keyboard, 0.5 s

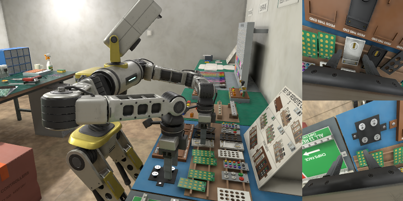R 57 416 619, 0 100 0, 34 0 94, 62. L 216 458 904, 0 100 0, 20 0 98, 63. Base. Camera 1300, 0 30 95, 100 1 0

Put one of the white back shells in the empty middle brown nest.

L> a1 f9 s1
